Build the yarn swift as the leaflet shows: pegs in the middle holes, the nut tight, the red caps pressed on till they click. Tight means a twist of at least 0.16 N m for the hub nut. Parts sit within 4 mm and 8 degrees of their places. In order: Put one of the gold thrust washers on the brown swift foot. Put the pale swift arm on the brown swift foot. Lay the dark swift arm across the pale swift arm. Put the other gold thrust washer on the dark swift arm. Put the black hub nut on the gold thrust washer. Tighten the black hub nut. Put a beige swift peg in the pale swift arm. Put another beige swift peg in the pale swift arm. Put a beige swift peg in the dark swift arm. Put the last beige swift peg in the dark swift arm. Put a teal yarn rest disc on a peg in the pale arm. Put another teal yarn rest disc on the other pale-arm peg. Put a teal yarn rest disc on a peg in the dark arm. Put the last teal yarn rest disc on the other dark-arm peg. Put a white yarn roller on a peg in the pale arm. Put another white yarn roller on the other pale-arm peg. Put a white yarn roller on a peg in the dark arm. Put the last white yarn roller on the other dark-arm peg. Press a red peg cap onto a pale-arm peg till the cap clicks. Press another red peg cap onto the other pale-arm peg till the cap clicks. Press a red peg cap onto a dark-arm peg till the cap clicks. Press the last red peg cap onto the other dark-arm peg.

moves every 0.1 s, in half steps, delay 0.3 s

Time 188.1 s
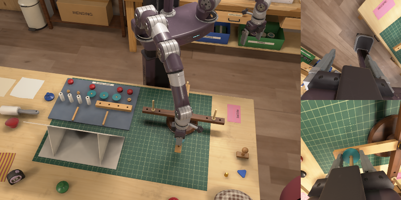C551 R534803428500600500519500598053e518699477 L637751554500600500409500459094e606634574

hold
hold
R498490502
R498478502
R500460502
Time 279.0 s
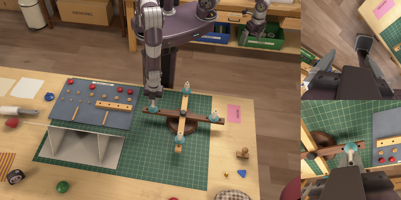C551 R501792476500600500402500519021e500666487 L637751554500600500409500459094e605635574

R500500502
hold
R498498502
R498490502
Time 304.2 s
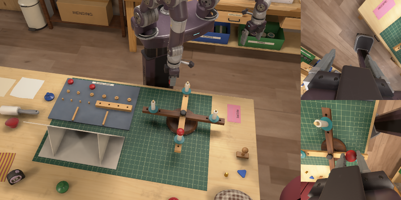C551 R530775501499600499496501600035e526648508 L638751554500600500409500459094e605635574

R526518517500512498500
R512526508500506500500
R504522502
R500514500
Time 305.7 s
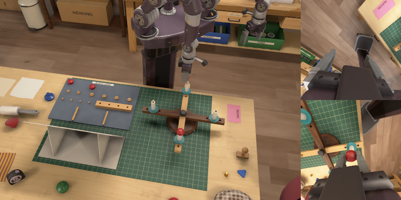C551 R546777509500600500519500598035e537651517 L638751555500600500409500459094e605635574

R502504500
R510510498
R518516498
R522522499e528520489 Le498500500
R514520498e526520487 Le498500500
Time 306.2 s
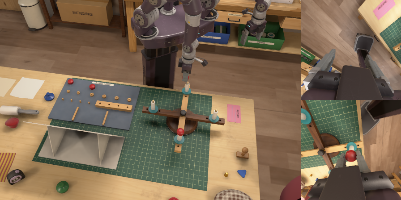C551 R547777509500600500519500598035e537651517 L638751555500600500409500459094e605635574

R504516500500500498500
R494514502
R490514504
R492514504e502516498
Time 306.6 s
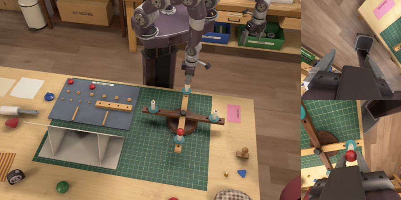C551 R551782509499600500519500598035e542655515 L638751555500600500409500459094e605635574

R498514502e498516502 Le502498500
hold
hold
hold
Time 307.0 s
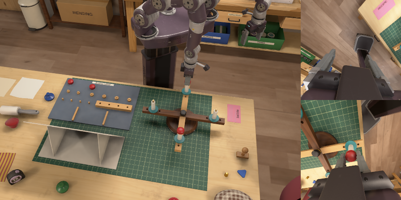C551 R550785509500600500519500598035e543658514 L638751554500600500409500459094e604636575

R496500502
hold
hold
hold
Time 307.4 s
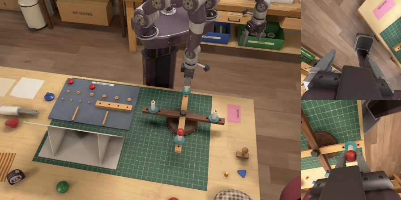C551 R550786509500600500519500598035e543659514 L638751554500600500409500459094e605635574

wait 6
R498498500
R498500502
R502504506498500500500e514504502 Le498500500
R502508506492500502500e518508508
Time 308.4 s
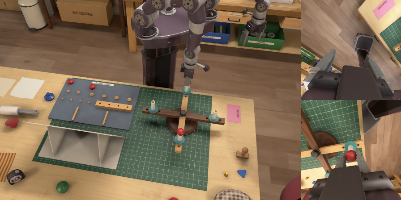C551 R550786509500600500519500598035e543660514 L638751555500600500409500459094e605635574

R498512506488500502500e520512515
R496516508488500504500e522516519
R496516508490500504500e520518513
R496518506494500502500e518518508
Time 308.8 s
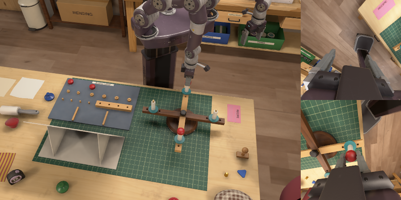C551 R551787510500600499519501598035e545660515 L638751554500600500409500459094e605635574

R498516504e512518502
R498516500
R496516500
hold
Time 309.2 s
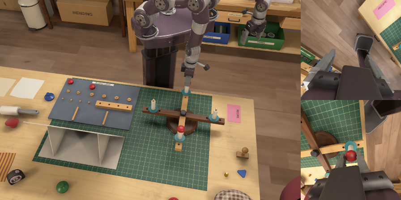C551 R551790511498600491519509598035e549663518 L638751555500600500409500459094e605635574

hold
hold
R498504498
R498498498
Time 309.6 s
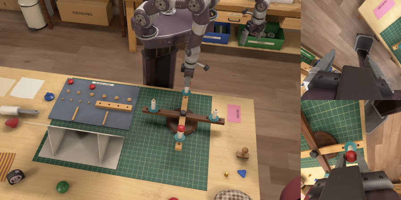C551 R551791511498600491519510598035e550664518 L638751555500600500409500459094e605635574

R496492496504500498500
R496486494508500498500
R496484492512500498500
R496482492512500498500
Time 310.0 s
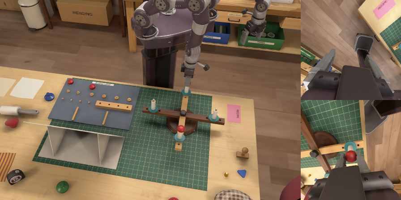C551 R551790511498600491519509598035e549664518 L638751555500600500409500459094e605635575

R496480494508500498500
R496482498
R496488500
R496492500
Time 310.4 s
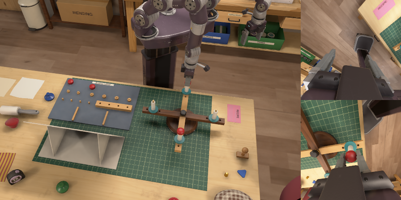C551 R550787509499600498518502598035e545660515 L638751554500600500409500459094e605635575

hold
hold
hold
hold
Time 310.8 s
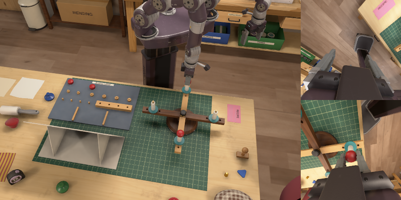C551 R550784509500600500518500598035e543658514 L638751555500600500409500459094e605635575

hold
R496500502
hold
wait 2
R496504500
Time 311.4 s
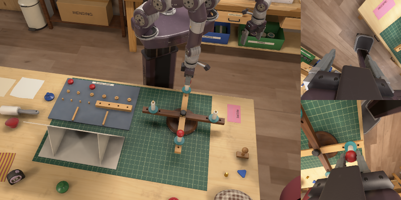C551 R550784509500600500518500598035e543658514 L638751555500600500409500459094e605635575

R496508500
R498506500
R498506500500500498517
R496504502
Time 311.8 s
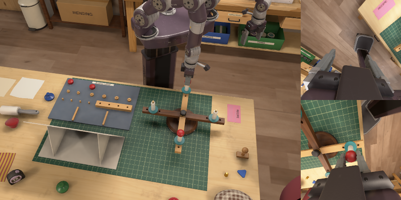C551 R550785509500600500518500598035e544658514 L638751555500600500409500459094e605635575

hold
hold
R498498500
R498490500
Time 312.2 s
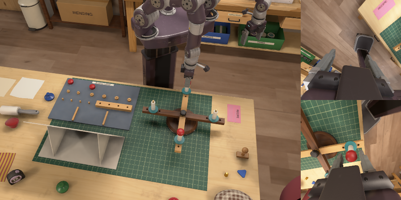C551 R550786509500600501518499598052e542660514 L638751554500600500409500459094e605635575

R496480500
R486468496500498500500
R470460489500492500500
R445464479500486500500
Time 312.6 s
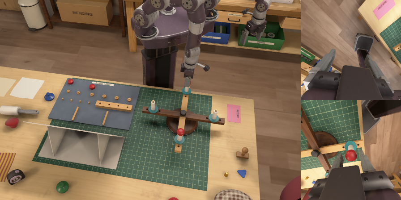C551 R550785509500600500518500598052e542659514 L638751555500600500409500459094e605635575

R421474468500480500500
R397486459500472500500
R383498455500468500500
R377508457500466500500
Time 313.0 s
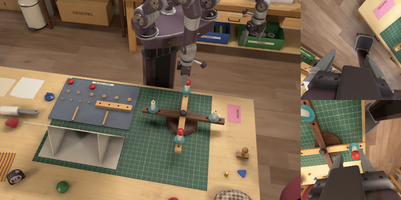C551 R542777505500600500511500599052e536652512 L638751555500600500409500459094e605635575

R377512461500466500500e403512455 Le502500500
R375514469498464500500
R373516477498464500500
R372512483500462500500
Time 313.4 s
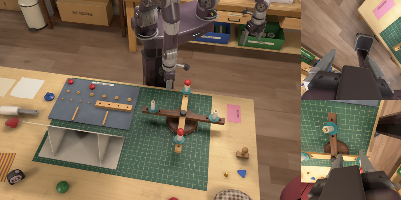C551 R518776494500600501487499599052e516650505 L637751554500600500409500459094e605635575

R380506485500464500500
R422498488500478502500
R470492493500492502500
R496490496
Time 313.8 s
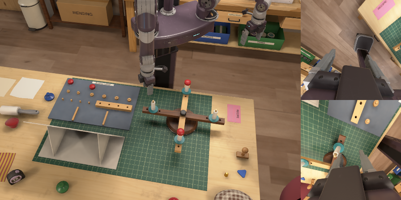C551 R491780489501600500461500592052e494653495 L637751554500600500409500459094e605635574

R482496500500494502497
R432504504500478500497
R388508515500466500500
R371508527500460500500
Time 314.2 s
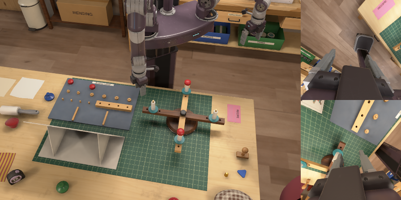C551 R484780488500600500454500589052e485653496 L637751555500600500409500459094e605635574

R371506535500460500500
R377506547500460502500
R382506557500462502500
R388504565500462502500
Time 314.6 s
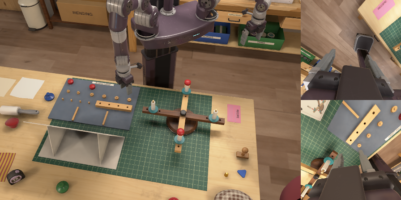C551 R461782492501600500433501575049e467655498 L637751554500600500409500459094e605635574

R392504571500464502500
R394504579500464502500
R398508583500466502500e455502541 Le502498498
R402518585502468502500e446524585
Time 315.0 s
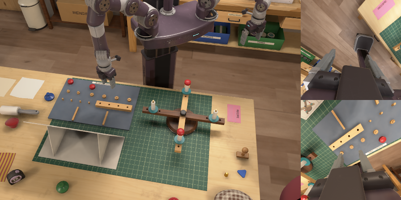C551 R437784505501600500415501553049e445657509 L637751554500600500409500459094e605635574

R408534588500468500500
R408548582498468498500
R430562562498476500500
R465568537500488502500
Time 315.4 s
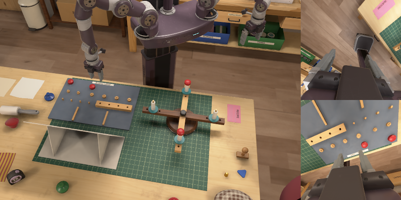C551 R418788522500600501406499533049e430661523 L637751555500600500409500459094e605635574

R486560516502494502500
R498548506
R502536502
R502524500
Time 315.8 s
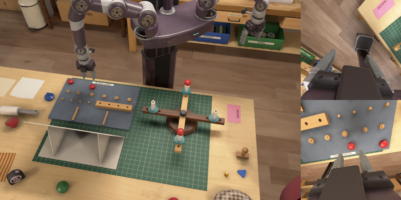C551 R405801533501600500402501518049e420674536 L637750555500600500409500459094e604636575

R502512500
hold
hold
hold
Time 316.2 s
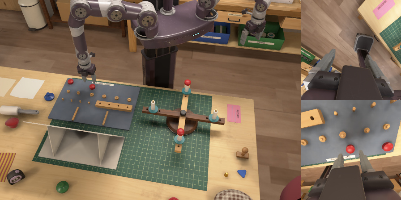C551 R405809533501600500402500518049e417682536 L637751555500600500409500459094e604636575

hold
hold
R504498500
R508498500
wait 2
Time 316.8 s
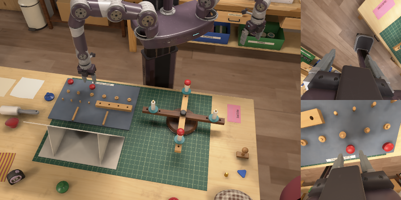C551 R405809534500600500402500518049e417683535 L637751555500600500409500459094e604636575

hold
R502508502
R502518502
R504534502
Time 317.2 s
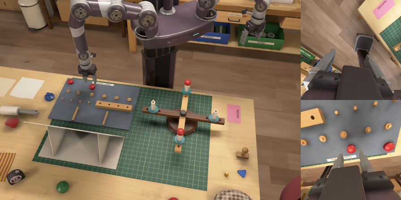C551 R406809533500600500402500518049e417683535 L637751555500600500409500459094e604636575

R502544502
R502544502
R502536502
R502526500500500502500
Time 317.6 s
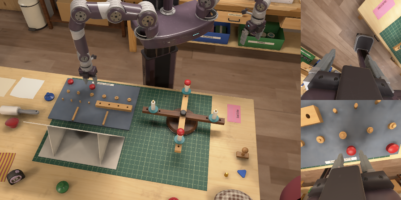C551 R406816534501600500402501518049e415690535 L637751555500600500409500459094e604636575

R502516500500500502460
R502506500500500502460
R500498500500500502460
hold
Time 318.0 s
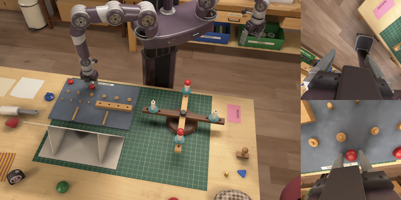C551 R406822534500600500402500518049e415695535 L637751555500600500409500459094e604636575

hold
R502490500
R504480500
R510468492
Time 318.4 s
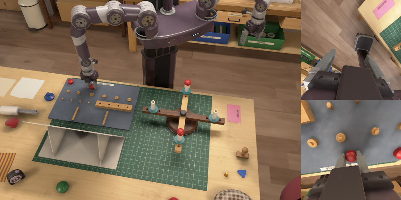C551 R406822534500600500402500517035e415696535 L637751555500600500409500459094e604636575

R516460482
R531458463
R547460445
R562464426
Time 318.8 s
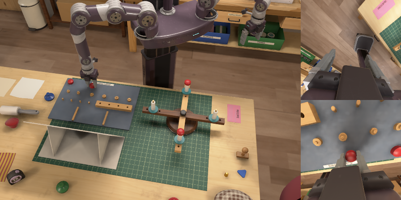C551 R407818533499600500402499517035e415692535 L637751555500600500409500459094e604636575

R574466414
R579468406
R581470404
R583470404
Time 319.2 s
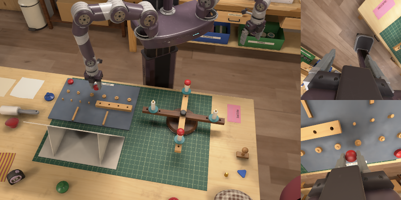C551 R418809519499600500402499518035e421684523 L637751555500600500409500459094e604636575

R584470408
R588472414
R592472416
R594470420
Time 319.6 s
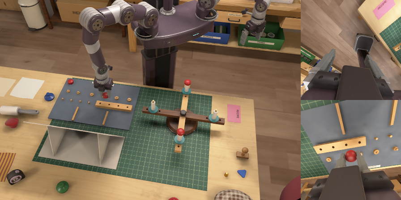C551 R437802496499600500402499518035e441675498 L637751554500600500409500459094e604636575

R598470425
R602470431500502500500
R606468433
R608468437
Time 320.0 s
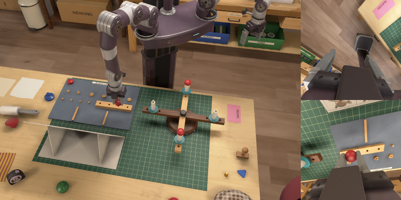C551 R455797480500600500402500518035e457671488 L637751554500600500409500459094e604636575

R612468443
R615470453
R619468457
R621468465
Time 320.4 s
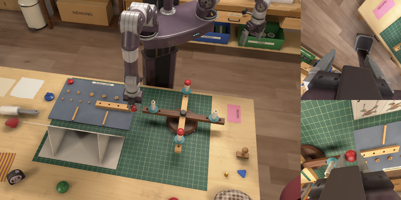C551 R478791466499600500402499518035e479666482 L637751554500600500409500459094e604636575

R623470471
R623470475500500498500
R625470481
R626470489
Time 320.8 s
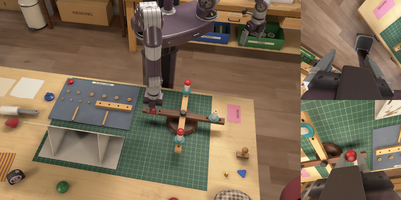C551 R504784457499600500402499518035e499663483 L637751554500600500409500459094e604636575

R626472493
R626472499
R626472503
R624474505
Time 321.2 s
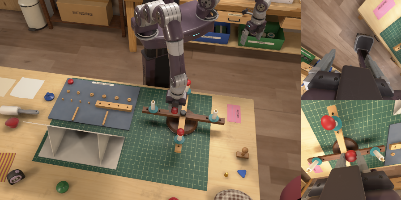C551 R531778454499600500402499518035e516661487 L637751554500600500409500459094e604636575

R622478507
R614482507
R600490507
R580498504
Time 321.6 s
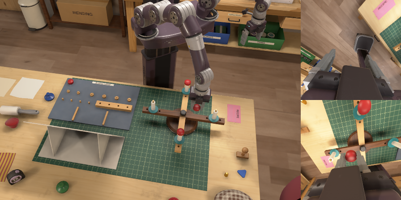C551 R559772455499600500402499518035e531664493 L638751555500600500409500459094e604635575

R560508506
R536518503
R516524500
R504522500
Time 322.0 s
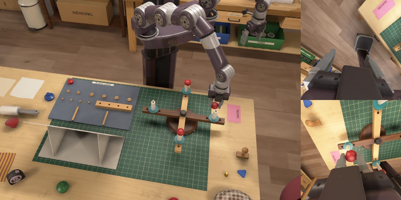C551 R579771456500600501402499518035e541670497 L638751555500600500409500459094e604635575

R498514502
R498506500
hold
hold
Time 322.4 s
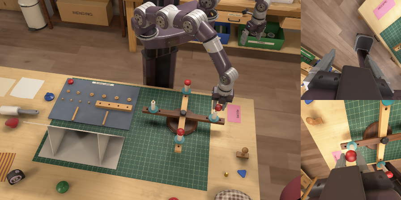C551 R583776456500600501402500518035e545676496 L638751554500600500409500459094e604635575

R496498502
hold
hold
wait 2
R496498502
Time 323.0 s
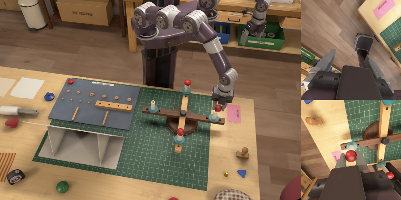C551 R583776456500600500402500518035e545677496 L638751555500600500409500459094e604635575

R494498502
R494498502
hold
R496498502
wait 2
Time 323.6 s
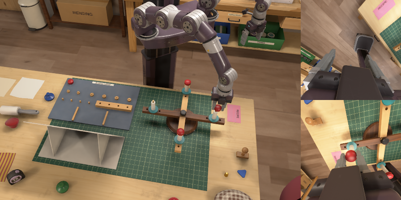C551 R582776456500600500402500518035e545676496 L638751555500600500409500459094e604635575

R498504508
R500510514
R499518522
R501522524
R500518514
R498514504
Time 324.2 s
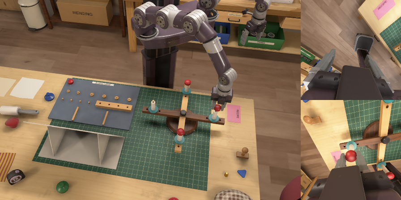C551 R582778458500600500402500518035e545677497 L638751555500600500409500459094e604635575

R494514498
R494514496
R496514498
R498512502
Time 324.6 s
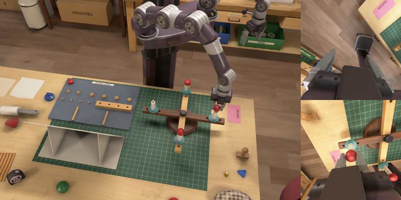C551 R583783461500600500402500518035e546678497 L638751555500600500409500459094e604635575

R498506504
hold
hold
hold
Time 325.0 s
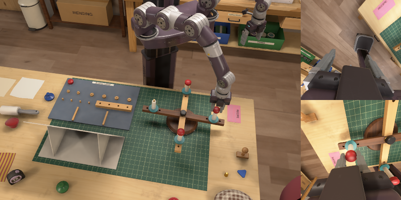C551 R583785460500600500402500518035e547681496 L638751555500600500409500459094e604635575

hold
hold
hold
hold
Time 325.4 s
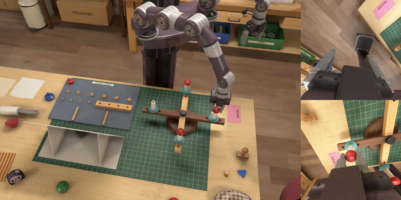C551 R583786460500600500402500518035e547681496 L638751554500600500409500459094e604636575

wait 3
R500504500500502504500
R502510500500502508500
R504514500502500510500
R506516500502498510500
R504520500500500508500
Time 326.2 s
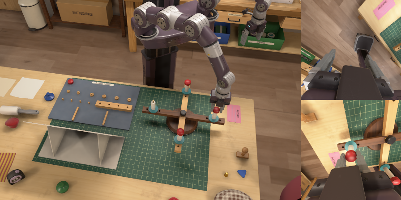C551 R583786460499600500402499519035e547682497 L638751555500600500409500459094e604635575

R500522500500500506500
R498522502
R496524502
R494522502
